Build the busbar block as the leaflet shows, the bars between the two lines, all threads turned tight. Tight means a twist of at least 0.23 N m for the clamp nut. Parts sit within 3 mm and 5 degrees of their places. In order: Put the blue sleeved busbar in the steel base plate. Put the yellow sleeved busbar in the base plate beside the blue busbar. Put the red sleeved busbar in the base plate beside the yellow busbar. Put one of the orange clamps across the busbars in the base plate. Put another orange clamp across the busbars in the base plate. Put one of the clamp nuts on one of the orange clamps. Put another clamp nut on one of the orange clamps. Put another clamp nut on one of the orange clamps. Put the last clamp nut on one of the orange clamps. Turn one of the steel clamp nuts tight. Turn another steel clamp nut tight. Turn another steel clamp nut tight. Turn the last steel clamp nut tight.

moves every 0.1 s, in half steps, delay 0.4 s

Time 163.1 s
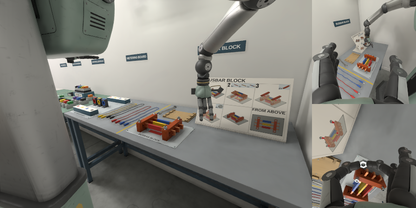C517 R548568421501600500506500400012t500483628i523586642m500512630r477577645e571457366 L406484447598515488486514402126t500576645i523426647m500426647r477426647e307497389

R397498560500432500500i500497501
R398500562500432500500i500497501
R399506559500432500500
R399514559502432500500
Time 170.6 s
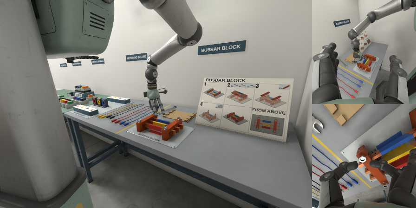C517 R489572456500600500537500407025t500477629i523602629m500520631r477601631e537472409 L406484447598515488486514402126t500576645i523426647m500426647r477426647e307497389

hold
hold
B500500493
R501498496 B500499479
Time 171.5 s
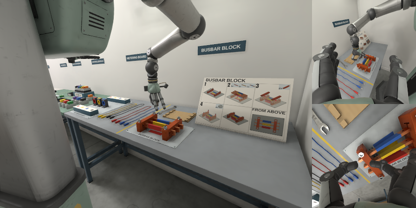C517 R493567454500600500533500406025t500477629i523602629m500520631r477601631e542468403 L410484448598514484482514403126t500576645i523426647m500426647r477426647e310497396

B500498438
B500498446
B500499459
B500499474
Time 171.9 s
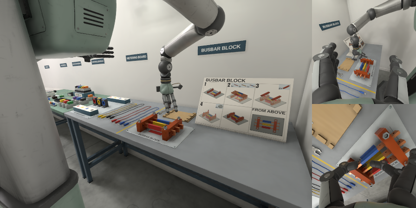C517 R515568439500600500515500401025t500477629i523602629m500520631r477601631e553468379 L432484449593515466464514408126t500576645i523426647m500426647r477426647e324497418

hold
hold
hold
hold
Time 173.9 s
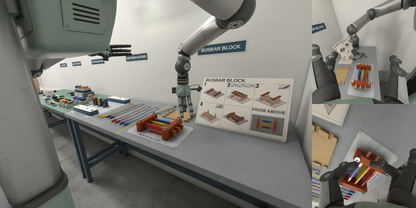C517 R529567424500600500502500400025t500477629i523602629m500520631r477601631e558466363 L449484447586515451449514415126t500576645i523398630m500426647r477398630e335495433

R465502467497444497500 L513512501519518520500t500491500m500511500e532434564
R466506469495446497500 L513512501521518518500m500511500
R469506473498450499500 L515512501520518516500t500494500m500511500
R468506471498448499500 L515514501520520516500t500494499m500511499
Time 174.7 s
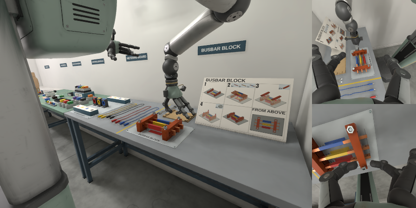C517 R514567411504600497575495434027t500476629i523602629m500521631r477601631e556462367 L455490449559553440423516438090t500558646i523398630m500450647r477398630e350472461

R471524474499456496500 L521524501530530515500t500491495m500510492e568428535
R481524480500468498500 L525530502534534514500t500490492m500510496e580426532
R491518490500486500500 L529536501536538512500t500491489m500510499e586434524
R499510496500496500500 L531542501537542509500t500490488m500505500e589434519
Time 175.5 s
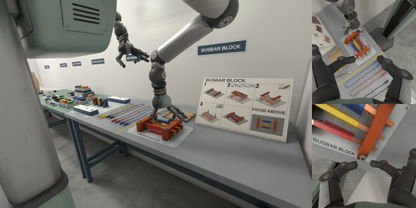C517 R503575403510600499599490488027t500476629i523602629m500521631r477601631e551465372 L464503451520586453402515486044t500538636i523398629m500476631r477398630e379444476

L532566505527550493500t500493500m500501500e569498496
R500500498 L534572504523550492500t500497500m500503499
L534580504520554491500t500493497i500504503m500512494r500504503
L534584506517554492500t500499500i500499500m500500499r500499500
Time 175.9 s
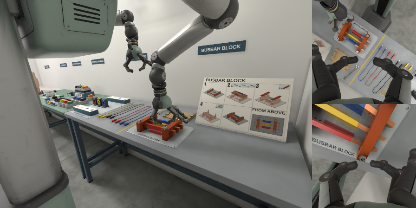C517 R503575402510600499599490489027t500476629i523602629m500521631r477601631e551465373 L472517453505597475405513529030t500527629i523398629m500480631r477398630e396433476

L534590506513552493500t500499500m500501500
L532596505509550494500t500499501m500494503
L528598504505546495500e551546488
L524598505503538495500e546542485
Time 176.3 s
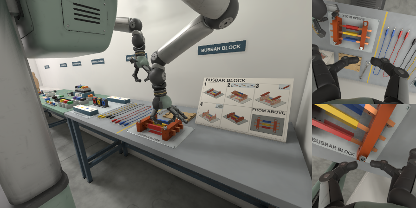C517 R503575402510600499599490488027t500476629i523602629m500521631r477601631e551465372 L478532455503599487422511561019t500522628i523400631m500486628r477400631e409439475

L519596504503532495500
L513586501501522498500
L506574501500512500500
L502556500500506500500
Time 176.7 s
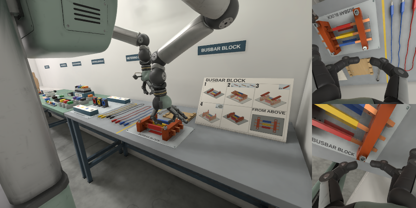C517 R503575402510600499599490488027t500476629i523602629m500521631r477601631e551465372 L485554456503600491449510585022t500522629i523398629m500482630r477398629e420448473

L500530498
L498512499
hold
hold
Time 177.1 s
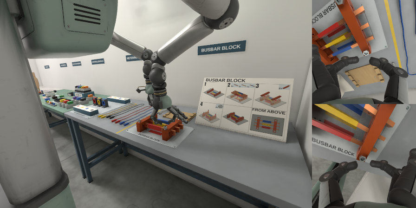C517 R503575402510600499599490488027t500476629i523602629m500521631r477601631e551465372 L488572457503600491462510592022t500521629i523398629m500481630r477398629e426458469

hold
hold
hold
hold
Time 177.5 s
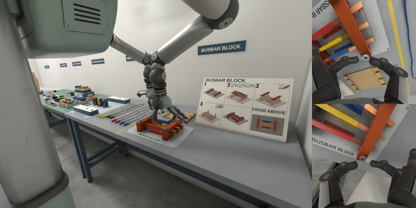C517 R503575402510600499599490488027t500476629i523602629m500521631r477601631e551465372 L488575457503600491462509592022t500521629i523398629m500481630r477398629e426459469

hold
R498498499 L497496497
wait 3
R498506499 L502504500t500502500m500497500
R498514499500498500500 L502510501
R498520499 L502514500500500498500m500498500
R497520497500498500500 L502514500
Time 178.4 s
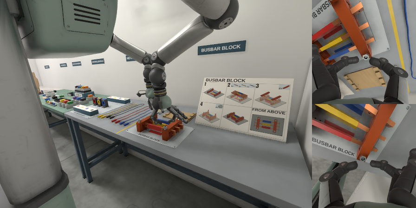C517 R503575402510600499599490488027t500476629i523602629m500521631r477601631e551465373 L488575457503600491462509592022t500521629i523398629m500481630r477398629e425459469

R497516497 L500512500
R500512498 L500510498
hold
hold
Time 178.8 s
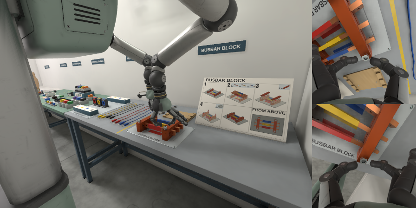C517 R503579402510600499599490490027t500476629i523602629m500521631r477601631e550468373 L489578458504599491462510592026t500523629i523398629m500479630r477398629e426461469

hold
Rt500504500m500496500r500502498 Lt500496500m500503500
Rt500506500m500495500 Lt500494500m500505500
Rm500495500
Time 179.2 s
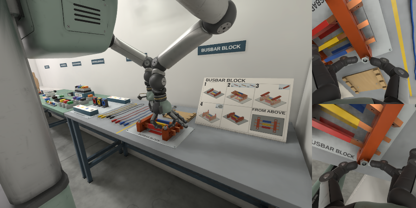C517 R503581402510600499599490490027t500476629i523602629m500521631r477601631e550469373 L489579458504600491462510592026t500523629i523398629m500479630r477398629e426462468

Rm500495500 Lm500505500
Rt500503500m500495500 Lt500502500m500505500
Rt500503500m500495500 Lm500505500
R498500499t500503500m500500499 Lm500505500
Rt500501499 Lm500505500
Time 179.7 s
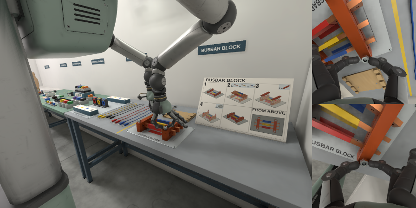C517 R503581402510600499599490490017t500482629i523602629m500516631r477600631e550469373 L489579458504600491462510592017t500518629i523398629m500483630r477398629e426462468

Ri500499501m500495498r500502498 Lm500505500
Rt500502498i500496503m500491497r500499500 Lm500505500
Rt500503497i500494505m500489495r500496503 Lt500497500m500502499
Ri500494505r500494505 Lt500495499i500503503m500504497r500503503
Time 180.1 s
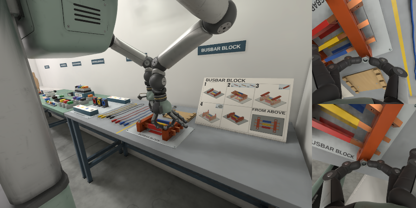C517 R503581402510600499599490490014t500484629i523602629m500516631r477600631e550469373 L489579458504599491462510592013t500521629i523398629m500489631r477398629e426462468

Rt500504498i500494505m500491496r500495504 L498500500i500505504r500505504
Ri500494505r500496503 Lt500495498i500506505m500506497r500506505
Ri500493505 Li500506505r500506505
Ri500493504 Li500506505r500506505
Ri500493504r500498501 Li500507505r500507505
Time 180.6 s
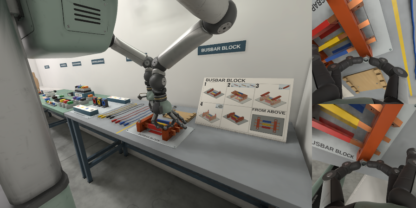C517 R503581402510600499599490490012t500484628i523597634m500513630r477593637e550469373 L489579457504600491462510592011t500519629i523398630m500490631r477398630e426462468

R498498499500506500500t500506497i500493504m500487494r500499500 L498500500500504500500i500504502r500504502
R498496500500520500500t500508495i500493504m500484491 L499502502500514500500i500501500r500501500
R498496500500540500500t500509495i500493504r500497501 L499504502502528500500
R498498500500564502500t500510495i500494503m500483491r500494503 L500504502502544500500i500498499r500498499
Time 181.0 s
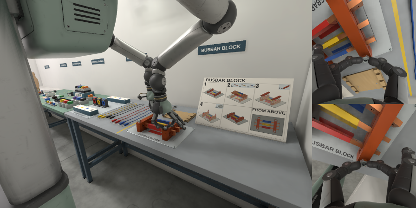C517 R503581402510600499599490490011t500484628i523589639m500513630r477590639e550469373 L489579458504600491462510592011t500519629i523405636m500490631r477405636e426462468

R498498499500586502500r500493504 L500504502500558500500e534486488
R500498498500602500500i500497501m500483490r500493504 L500504502500570502500
R498500499500610500500e502510491 L500502502500576500500e532492486
R498500499500614500500e504500493 L500502500500578500500e524500488
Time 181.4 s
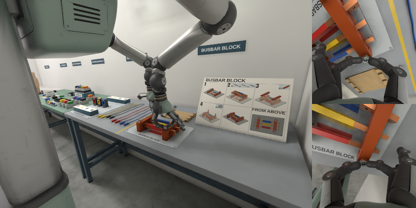C517 R503580402509600497594490469011t500484629i523581643m500513631r477587640e550471371 L489579458503600491477509597011t500518629i523408637m500490630r477408637e429461467

R498500499500614502500 L500502500500578500500e519506487
R498500499500612502500 L502502500500576500500
R498500499500612500500 L502502500500578500500e519504487
R498500499500612500500 L501502498500578500500e518514489
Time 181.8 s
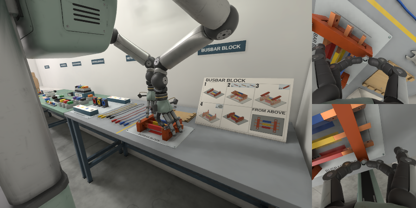C517 R503580402504600492546491412011t500484629i523578645m500513631r477580644e551473369 L489579458498600491528509595011t500518628i523407637m500489630r477407637e434458465

R498500499500610500500 L501504498500576500500e516512490
R498500499500612502500 L501504498500578500500e516510490
R500500498500614502500 L501502498500580500500
R500500498500612500500 L501502496500578500500e512502491
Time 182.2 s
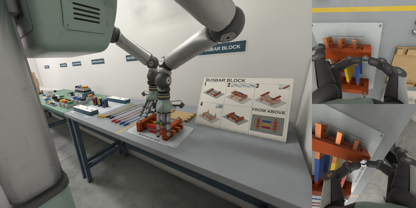C517 R502580402496600492454491412011t500484629i523578645m500513631r477579645e553479362 L488579458493600494580509559011t500518628i523407637m500489630r477407637e437458463

R500500498500614500500 L501504496500580500500e508506492
R500502498500612500500 L501504496500578500500e507508494
R500502498500612502500 L501502494500578500500e505506497
R500500498500612502500 L501502494500578502500e501506498
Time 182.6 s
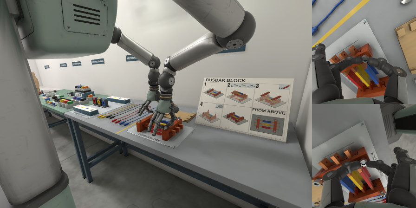C517 R502580402491600497407490466011t500484629i523578645m500513631r477579645e555484353 L488579459491600499599509512011t500518628i523407637m500489630r477407637e439457462

R500502498500614500500 L501504494499578502500e498508499
R500502498500614500500 L499504494498578500500e487518505
R500502498500612500500 L499504494498578500500e483522506
R500502498500612500500 L499504494500578500500e489512505
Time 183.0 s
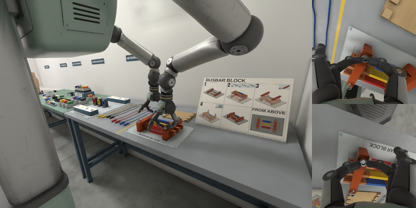C517 R502580403491600505412490547011t500484629i523578645m500513631r477579645e555489346 L489579459492600505590509457011t500518628i523407637m500489631r477407637e439458462

R500502500500604500500e493506514 L499504494500574500500
R500500500500590500500e506478534 L497504495500564500500
R500500500500564500500e508470533 L497504495499544502500
R500502500500530500500 L497504495499520502500
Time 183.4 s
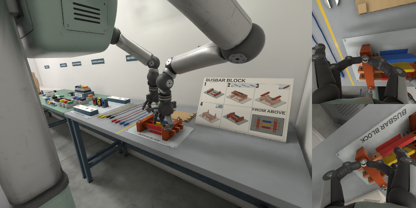C517 R502580403499600509489491599011t500484629i523578645m500513631r477579645e552494344 L489579459496600509545510411011t500518628i523407637m500489631r477407637e436459464

L497504495500506500500
hold
hold
hold
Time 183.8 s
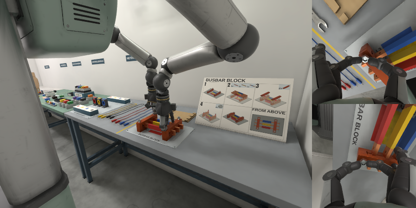C517 R503581403503600509535491593011t500484629i523578645m500513631r477579645e553491349 L489579459499600510514510401011t500518628i523407637m500489631r477407637e437457464

R500498498500500500500 L500498498500500500500
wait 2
L498500499m500509496
R500498498500500500500 L498498499t500496498i500501501m500509495r500501501
Lt500495498i500502502m500510495r500502502
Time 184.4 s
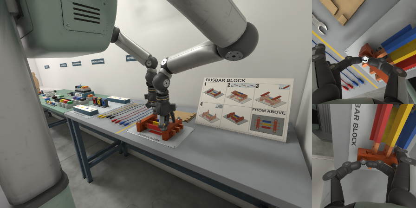C517 R503580403503600509537491593011t500484629i523578645m500513631r477579645e553491349 L489579459499599510513510401011t500518629i523407637m500489631r477407637e437457464

Li500503502m500511494r500503502
hold
Rt500507496m500488493 Lt500496498i500500499m500508495r500500499
R500500498502498500500t500502499m500496498 L497502495t500499500m500502499
R500500500502494500500t500499500m500501500e504486509 L496504493498496500500t500501500i500497499m500499500r500497499
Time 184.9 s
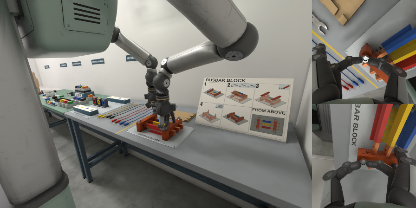C517 R503580403503600508536491593011t500484629i523578645m500513631r477579645e553491349 L489579459499599510513510401011t500518629i523408638m500490631r477408638e436456464

R500500500500486498500e510478514 L496504493498488500500r500500501
R498500500500474500500t500499500m500501500 L497504495500476500500t500502500m500499500r500501501
R498500500500450500500t500499500m500502500 L497502495500450500500t500502500r500500501
R500498498500426500500t500496500m500504500e514478499 L497500495500424500500t500504500m500497500
